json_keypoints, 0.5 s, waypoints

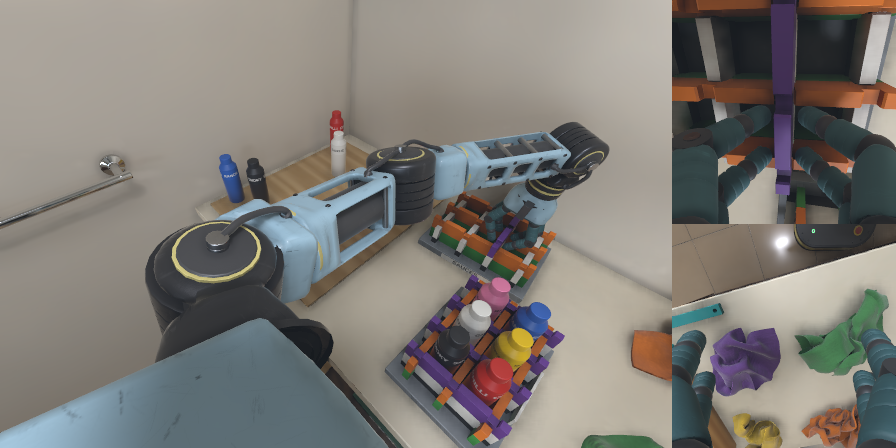R 379 -286 1163, 0 0 -100, 0 100 0, 112, tips 19 -66 131, 19 66 131, -19 66 131, -19 -66 131. L 620 293 973, -4 10 -99, 31 -95 -11, 19, tips 19 18 130, 19 -17 131, -19 -18 131, -19 17 131. Base. Head 62 45. Camera 93 71 1454, 33 62 -71, 88 -47 0
{"right": {"points": [379.4, -286.0, 1282.8, 379.1, -351.7, 1162.7, 379.3, -220.0, 1162.9], "thumb": [18.6, -65.8, 131.2], "index": [18.6, 65.7, 131.2], "middle": [-18.6, 65.7, 131.2], "ring": [-18.6, -65.7, 131.2]}, "left": {"points": [624.5, 280.9, 1092.2, 625.5, 274.8, 970.8, 613.6, 311.6, 975.1], "thumb": [18.6, 17.8, 130.3], "index": [18.6, -17.3, 131.0], "middle": [-18.6, -17.6, 131.1], "ring": [-18.6, 17.3, 130.9]}, "base": [0.0, 0.0, 0.000], "head": [1.081, 0.785]}

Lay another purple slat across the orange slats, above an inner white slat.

{"right": {"points": [378.8, -286.0, 1282.9, 378.7, -351.6, 1162.8, 378.8, -219.9, 1163.0]}, "left": {"points": [622.7, 282.5, 1114.7, 624.5, 274.7, 993.1, 611.7, 314.0, 997.5], "thumb": [18.6, 18.4, 131.4], "index": [18.6, -19.1, 131.3], "middle": [-18.6, -19.1, 131.4], "ring": [-18.6, 19.3, 130.9]}, "base": [0.2, -0.1, 0.000]}
